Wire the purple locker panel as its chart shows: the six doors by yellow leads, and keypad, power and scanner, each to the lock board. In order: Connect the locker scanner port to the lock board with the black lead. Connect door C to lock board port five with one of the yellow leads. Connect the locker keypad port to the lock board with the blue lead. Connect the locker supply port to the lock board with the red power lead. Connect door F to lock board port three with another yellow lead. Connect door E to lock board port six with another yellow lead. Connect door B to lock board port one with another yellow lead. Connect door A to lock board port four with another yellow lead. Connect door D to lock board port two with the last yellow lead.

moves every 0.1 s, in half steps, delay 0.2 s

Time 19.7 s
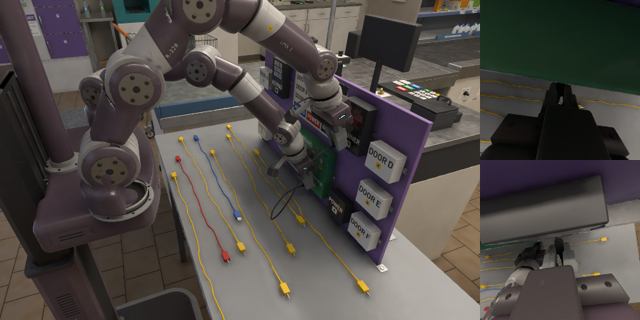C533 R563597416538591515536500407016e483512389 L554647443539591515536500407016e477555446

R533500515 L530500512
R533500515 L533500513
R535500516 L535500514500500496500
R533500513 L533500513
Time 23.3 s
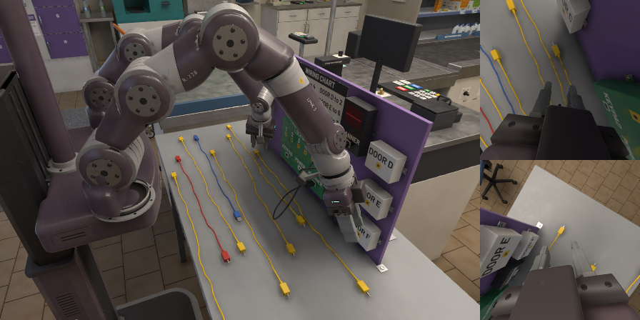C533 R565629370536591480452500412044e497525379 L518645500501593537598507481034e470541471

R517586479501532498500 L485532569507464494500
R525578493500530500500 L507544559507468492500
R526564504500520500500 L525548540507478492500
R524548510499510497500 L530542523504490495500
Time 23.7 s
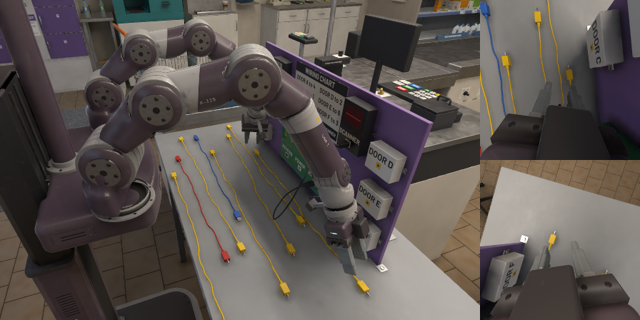C533 R568648364531591472432500427044e507541378 L512650515492592539599504509034e471546480

R514524508499504497500 L520524508501498496500
L506506500
hold
L499498497
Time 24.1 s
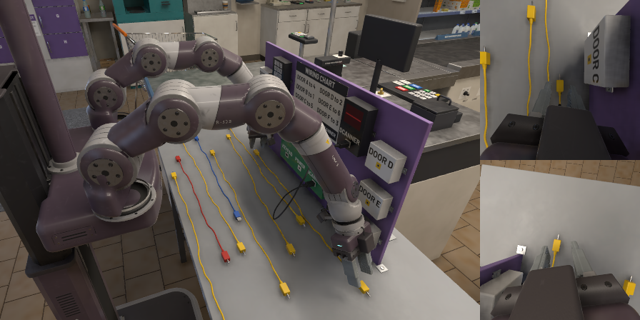C533 R573659365528591468425499434044e512553380 L517658522491591541598501520034e475557483

R500500500 L500500500500498500500
R507508503 L502506501502490501500
R515516506500498500500 L501510503503484499500
R510522506 L499506502501488498500
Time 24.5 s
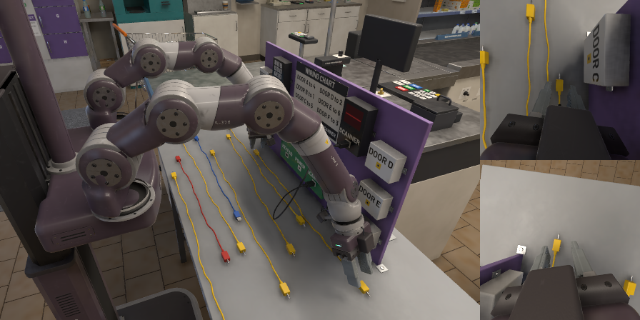C533 R573659365528591468425500434044e512553380 L517658521491591541598500520034e475558483

R501520503
R497516501
R496512499 L496498499
R498512499
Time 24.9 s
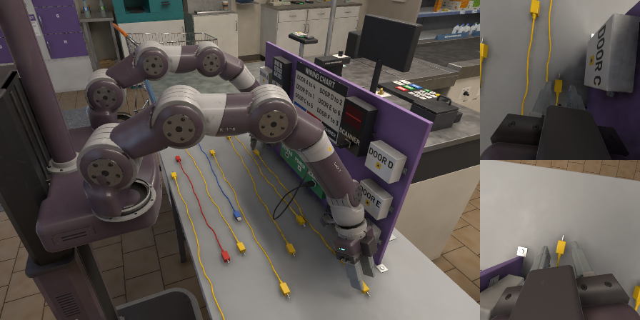C533 R576663366528591468426499433044e514558381 L518660522488591541596500528034e476560483

R497514501500502500500 L500500500500498500500
R494512500500514500500 L499506502500490500500
R490504498501524498493 L499512502500484500500
R490500498501530498500 L499518502500488500500
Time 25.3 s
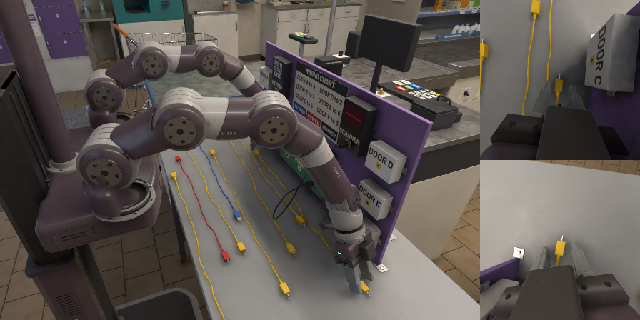C533 R575667365528591468425500434044e514561381 L518660522488591541596500528034e476561483

R490498498500532500490 L497520501
R492498499500532500500 L496520500
R494498500500528500500 L497518501
R494504500500518500500 L497518501
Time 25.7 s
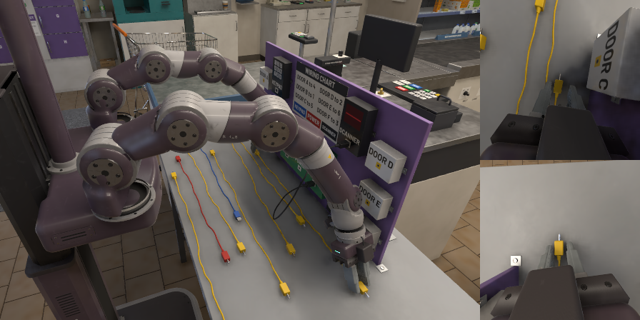C533 R574668365521591463413500450027e515564382 L518664522485591540593500536034e477566484

R498508499 L498516499
L498508499
hold
L498506499500500500500
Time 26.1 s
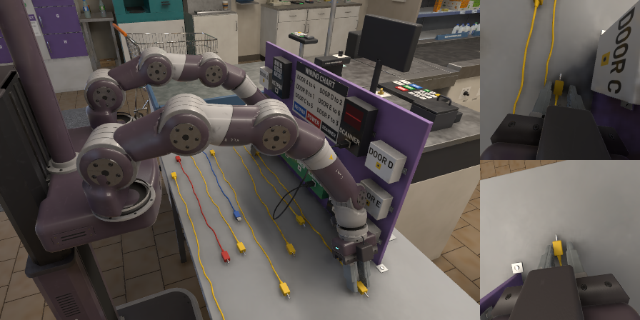C533 R573668365516590460407500463027e516566383 L518667522485590540593500536034e477569484

hold
hold
R497504501 L498504499
R496500500500500500473 L498502499500500500466
hold
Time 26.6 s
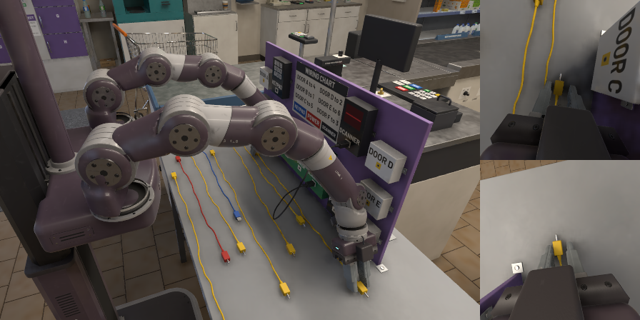C533 R573668365516590460407500463027e516567383 L518667522485590540593499536034e477569484

hold
hold
R496494500 L494498498
R484474502502496501500 L485480490497502501500
R469450503500492500500 L474462479495506502500
